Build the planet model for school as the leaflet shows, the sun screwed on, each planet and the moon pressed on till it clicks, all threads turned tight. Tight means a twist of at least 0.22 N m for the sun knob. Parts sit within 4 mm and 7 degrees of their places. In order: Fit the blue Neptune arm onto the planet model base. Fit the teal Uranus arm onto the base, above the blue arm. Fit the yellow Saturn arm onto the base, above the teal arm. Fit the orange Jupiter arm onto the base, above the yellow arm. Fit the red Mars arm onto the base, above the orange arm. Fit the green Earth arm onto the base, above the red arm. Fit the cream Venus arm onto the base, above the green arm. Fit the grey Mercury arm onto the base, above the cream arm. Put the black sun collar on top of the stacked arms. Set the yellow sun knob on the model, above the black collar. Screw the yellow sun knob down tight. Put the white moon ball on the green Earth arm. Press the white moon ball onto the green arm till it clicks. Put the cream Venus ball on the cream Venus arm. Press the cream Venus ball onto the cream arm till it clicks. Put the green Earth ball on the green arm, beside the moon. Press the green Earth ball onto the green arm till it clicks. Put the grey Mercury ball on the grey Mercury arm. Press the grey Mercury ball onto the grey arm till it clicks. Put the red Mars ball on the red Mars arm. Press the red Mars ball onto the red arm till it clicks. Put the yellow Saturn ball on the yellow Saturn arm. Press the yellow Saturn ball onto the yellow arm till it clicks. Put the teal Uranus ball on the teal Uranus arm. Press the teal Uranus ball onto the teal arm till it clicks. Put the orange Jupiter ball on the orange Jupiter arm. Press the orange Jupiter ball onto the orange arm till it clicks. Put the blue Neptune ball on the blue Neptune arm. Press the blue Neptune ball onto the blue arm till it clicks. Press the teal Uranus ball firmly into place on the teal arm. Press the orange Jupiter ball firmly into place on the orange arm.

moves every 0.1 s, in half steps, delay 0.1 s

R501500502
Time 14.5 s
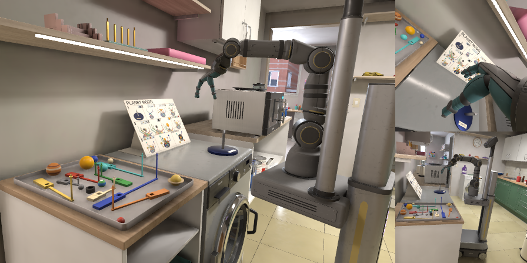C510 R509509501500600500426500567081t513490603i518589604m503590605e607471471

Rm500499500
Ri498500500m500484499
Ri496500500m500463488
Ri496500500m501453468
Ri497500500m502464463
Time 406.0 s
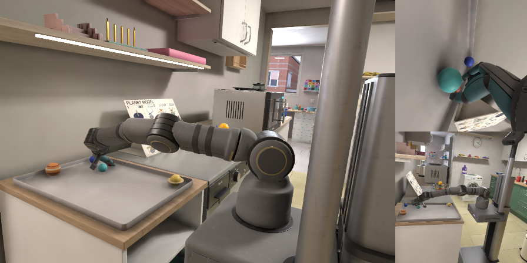C510 R413582486540569560417500556016t513519605i513559605m506536562e482531404

R502500501t500503500i500497500
Rt500506500i500495500
hold
Rt500505500i500495500
Rt500505500i500495500
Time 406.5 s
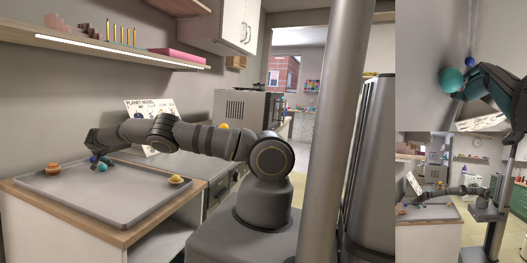C510 R413582486540570560417500556009t513524605i513555605m506536562e482531404

Rt500501500i500499500
Rt500505498i500495498m500500499
Rm500500497
Rt500507498i501493498
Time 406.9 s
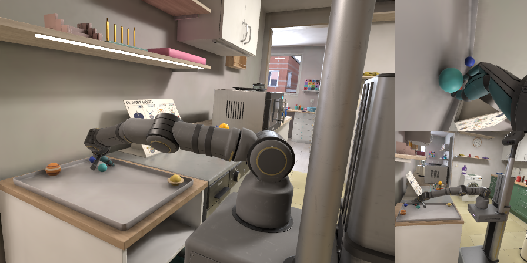C510 R413582486540570560417500556007t513525605i513553605m506537562e482531404

Ri501494499m500500497
Rm500500497
hold
hold
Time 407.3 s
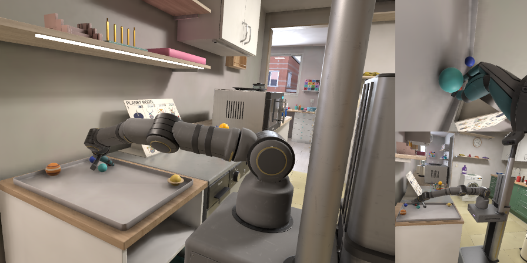C510 R413582486540570560417500556007t512525604i513553605m506537558e482531404

hold
R500494500
R500488500498500501500
R506480500489498507500
R514476498479496514500t501505499i501495499
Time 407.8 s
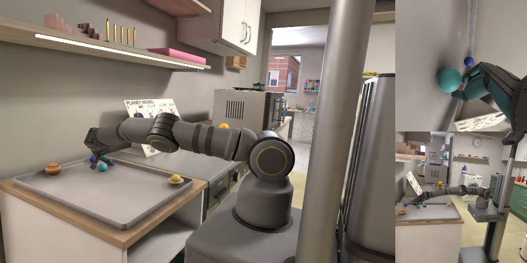C510 R413581486539571559417500556007t512525604i513553605m506537557e482529404

R525478493467494523500
R536480487460492527500
R546484478455490532500
R552488470451488533500
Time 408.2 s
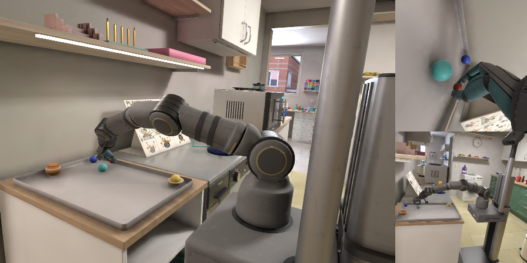C510 R418579484527585545415499553007t513526604i513553606m506537557e486513404

R554490461445488535500
R554490455443488536500
R550488448440488538500
R546488440440488538500
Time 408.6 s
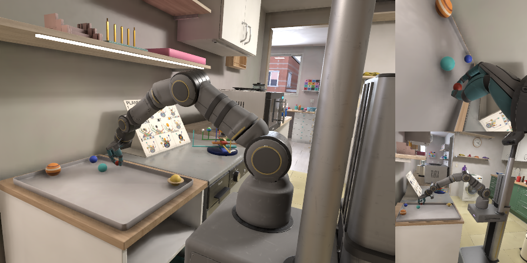C510 R426578477507598518412497548007t513526604i513553606m506537557e500497414

R539490434437488537500
R531492430435490538500
R522494426433490536500e599510588
R513496424433490536500e588528583
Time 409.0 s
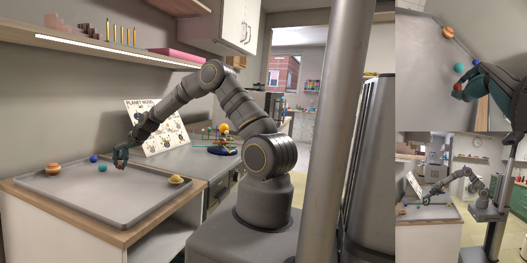C510 R431578464488598485410495544007t513526604i513553606m506537557e518493428

R505498422432490534500
R496502422434490534500
R491506426436492531500
R486508429437492529500
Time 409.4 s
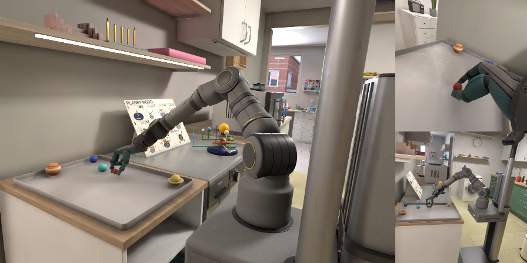C510 R430578451473584452409494541007t513526604i513553606m506537557e528500439

R484510438441494526500
R482512447444494523500
R486514460450494521500
R489518472455496518500
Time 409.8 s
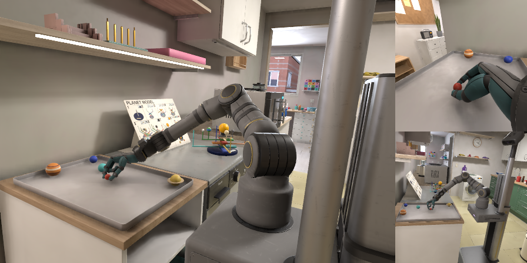C510 R427579441466561428408495539007t513526604i513553606m506537557e531512447

R494518485468496512500
R498516492
R499512498
R499510498
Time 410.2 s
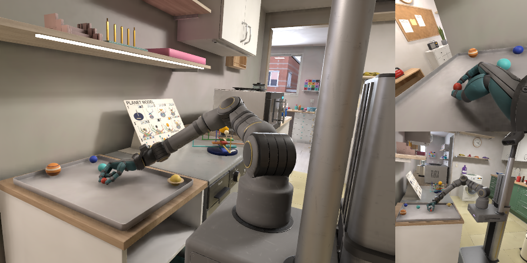C510 R427581438464549420408495538007t513526604i513553606m506537557e531520450

R500506500
hold
hold
hold
R500502500
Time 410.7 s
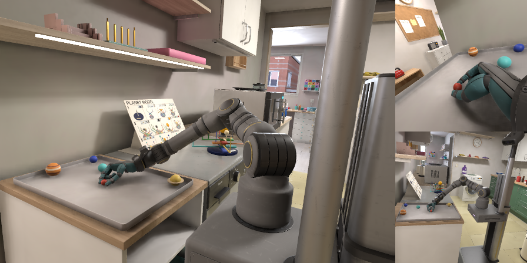C510 R427582438464548420408495538007t513526604i513553606m506537557e531520450

hold
R500502500
Rt501504500i500496499
Rt500501500i500499500
Rt500499500i500501500
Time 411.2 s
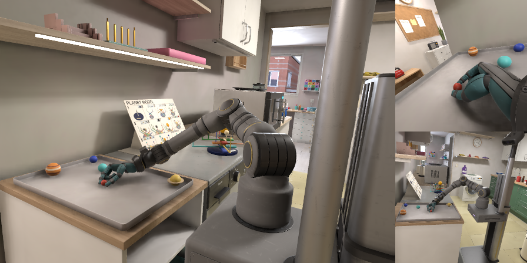C510 R427582438464548420408495538007t513525605i513553606m506537557e531521450

Ri500501500
R500500500t500498500i500502500
Rt500497500i500503500
Rt500494500i500506500m500500501
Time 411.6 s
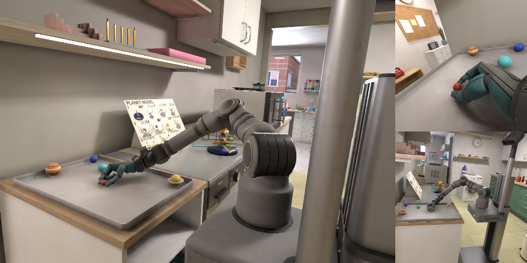C510 R427582438464548420408495538010t513524605i513555606m506537557e531521450

Rm500500502
Rm500499503
Rm500500504
hold
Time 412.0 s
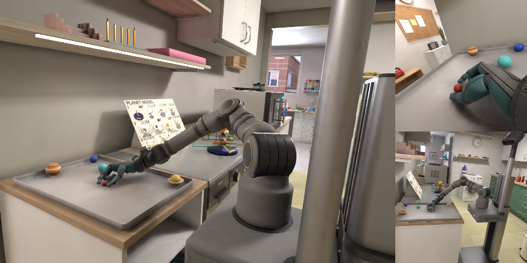C510 R427583438464548420408495538017t513518605i513560606m506536560e531521450

hold
hold
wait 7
R500488500
R500476500
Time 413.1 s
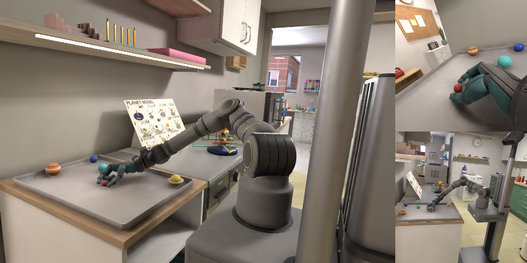C510 R427582438464548420408495538018t513518605i513561606m506537562e531521450

R500458500
R500446500
R499446498
R499454498
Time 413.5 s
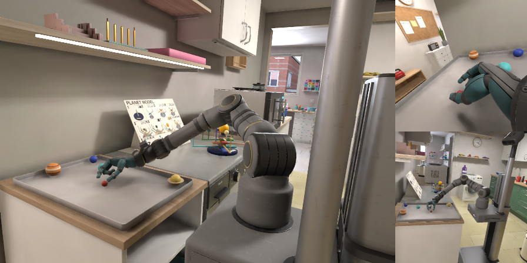C510 R427575438464548420408496539018t513518605i513561606m506537562e532516448

R499470498
hold
hold
hold
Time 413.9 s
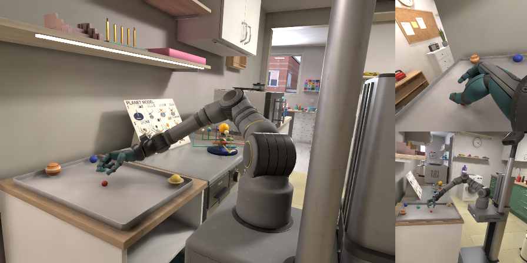C510 R426571438464548420408495538018t513518605i513561606m506537562e533513448

hold
Rt500499500i500501500m500500501
Rt500493501i500508501m499501510
Rt500483501i502518501m498508527
Rt500476500i504524499m498532540
Rt500478497i504519497m499550532
Rt500486497i503511497m500539517
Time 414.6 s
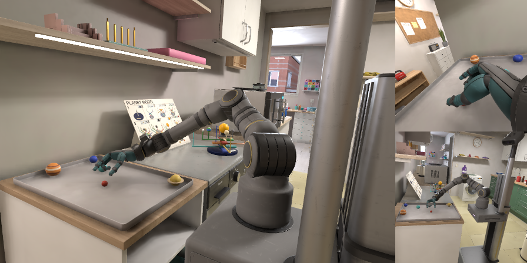C510 R426572438464548420408495538055t512499606i516582606m503552597e533513448

Rm500524502
Ri501504499m500511500
hold
Rm500504500 B500499500
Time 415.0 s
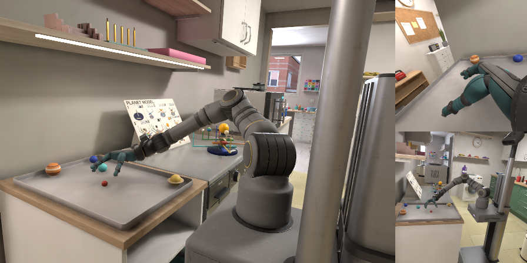C510 R426572438464548420408495538081t513490603i518587605m503587606e533513448

B499493500
B498481500
B496467500
B494455500
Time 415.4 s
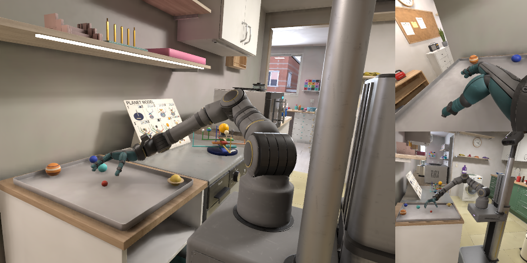C510 R429572442464549420408495538081t512490603i518589604m503590605e537513453

B493445500
R501498502 B493439500
B493435500
B492434500
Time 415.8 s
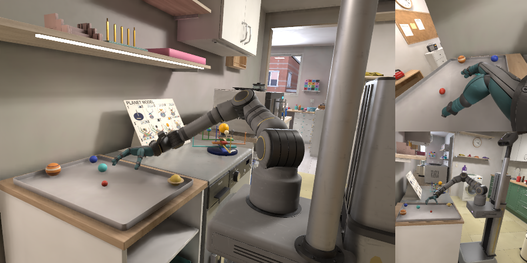C510 R442571461464548420408495539081t512490603i518589604m503590605e550513473

B492436500
B493442500
B494450500
B495461500
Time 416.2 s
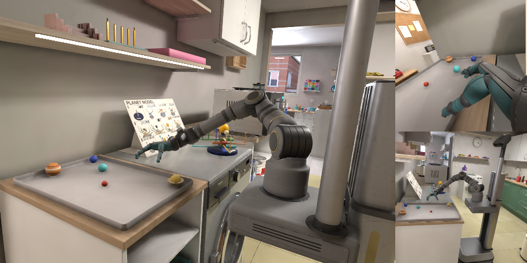C510 R457571482464548420408495538081t512490603i518589604m503590605e564513493

B497474500
B499487500
hold
hold
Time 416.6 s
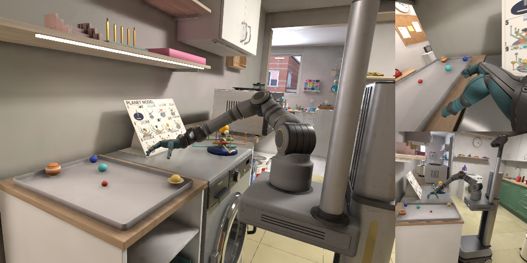C510 R463571490464548420408495538081t512490603i518589604m503590605e569513499

hold
hold
R493498489506498498500t500501501i500499501m500498500
R483498475513496495500t500505502i500497501m500497500
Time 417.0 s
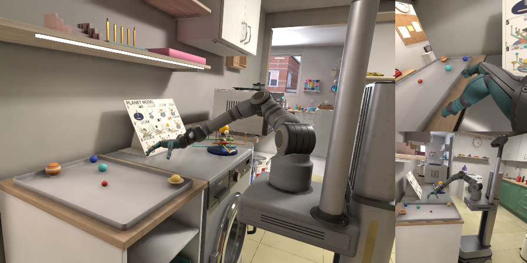C510 R462571490464548420408495538081t512490603i518589604m503590605e568513499

R464496447529490490500i500495501m500495500
R447494425542486485500t500507501i500493501m500493500
R428494397555480481500t500505500m500495500
R417494379565478479500t500506500i500494500m500494500
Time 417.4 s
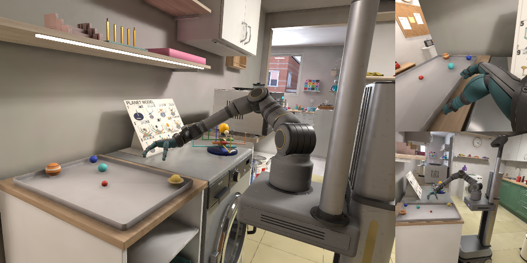C510 R457572482472562427406495533074t513496605i518582606m503583605e560506493

R410492368571478479500t500509500i500491500m500490500
R406490363575478480500t500502500i500499500m500499500
R406490361576478482500t500504500i500499500m500499500
R406488361577478486500i500498500m500497500
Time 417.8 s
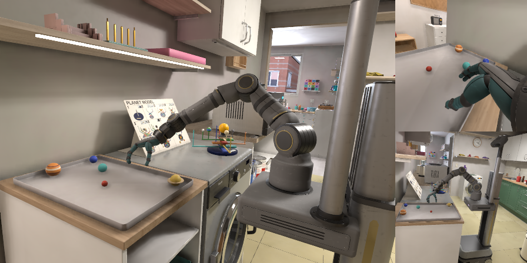C510 R444573462489588453402498519062t513502605i518576606m503577606e541495470

R413488372572480490500t500508500i500491500m500489500
R425488385564484492500t500511500i500490500m500488500
R444494413550488493500t500510500i500490500m500488500
R462496442536492497500t500509500i500496500m500495500
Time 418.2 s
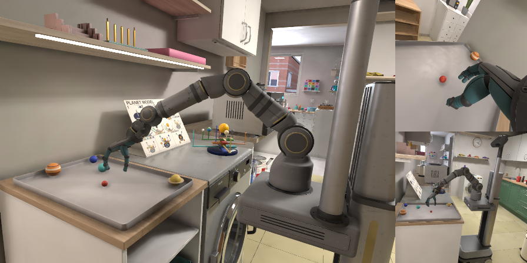C510 R430572443499599487400499507044t513511605i518568606m503567606e529497444

R479500468t500503500i500495500m500496500
R490500486510498499500t500503500
Rt500502499i500495499m500497499
Rt500502500i500499500m500499500
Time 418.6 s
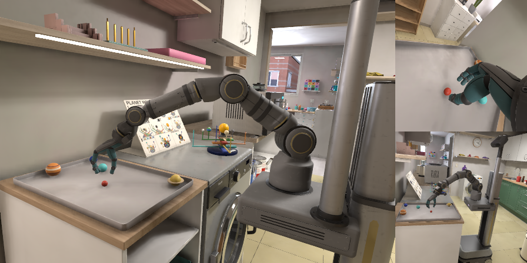C510 R427571438500600499400500504033t513516605i518562606m503562606e527500438

Rt500501500
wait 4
R503500503
hold
hold
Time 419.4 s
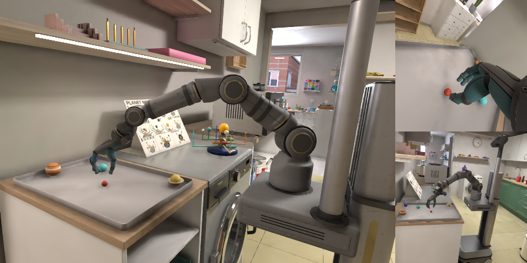C510 R427572438500600500400500504031t513518605i518562606m503561606e527500438

R501498504
hold
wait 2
R501506502
R501514502
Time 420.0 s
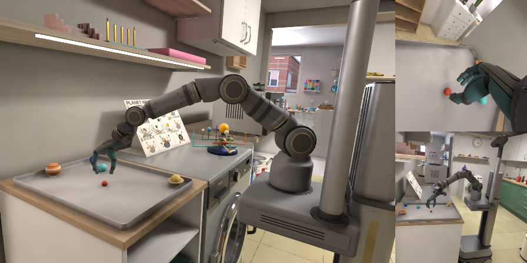C510 R427572438500600500400500504031t513518605i518562606m503561606e527500438

R501528502
R501538502t500501500i500498500m500499500
R501544502t500505499i500495499m500498499
R501542502t500502500i500498500m500498500
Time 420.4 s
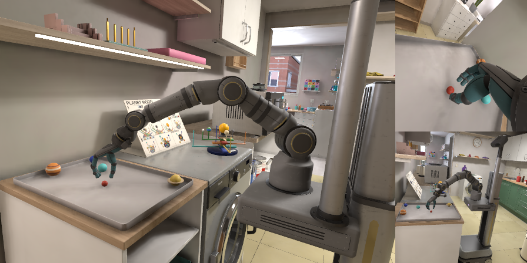C510 R427577438500600500400500504029t513519605i518560606m503561605e526502438

R501534502
R501524502t500499500i500501500
hold
hold
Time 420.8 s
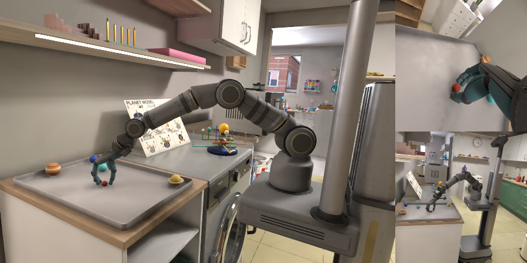C510 R427582438500600500400500504027t513520604i518559605m503559605e525504438

hold
Rt500502500i500497500m500497500
Rt500504500i500495500m500494500
Rt500504500i500495500
Rt500504500i500495500m500494500
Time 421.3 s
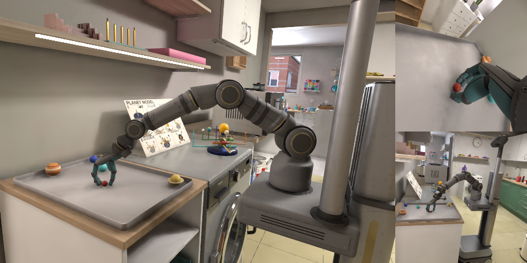C510 R427582438500600500400500504021t513522604i518556605m504556606e525504438

Rt500504500i500495500m500494500
Ri500495500m500494500
Rt500499500i500499500m500494500
Rt500503499i500497499m500499499
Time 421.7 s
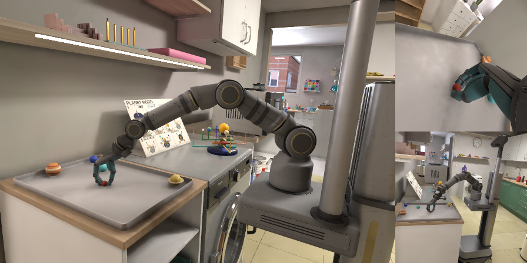C510 R427582438500600500400500504014t513524605i518552606m503549606e525504438

Rt501508498i500495498m500499499
Ri500496499m500501499
Rt500506499m500499499
hold
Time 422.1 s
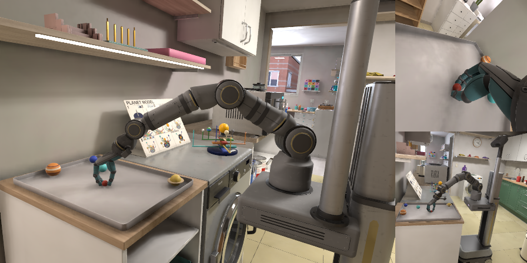C510 R427582438500600500400500504013t513525604i518552606m503549605e525504438

hold
Rt501505499
hold
Rt501506499
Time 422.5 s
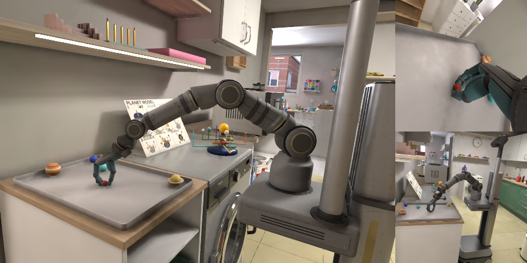C510 R427582438500600500400500504013t512524604i518552606m503549605e525504438

hold
Ri499495499
hold
Ri499495498
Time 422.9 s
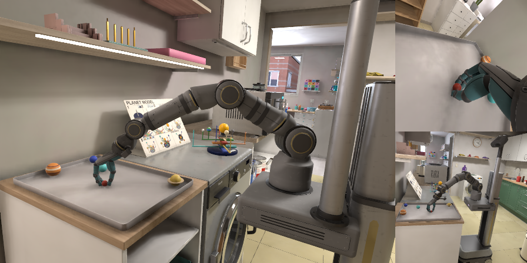C510 R427582438500600500400500504013t513525605i518552606m503549605e525504438

hold
R500494500t501507498
R500484500m500499500
R503466503501502502500
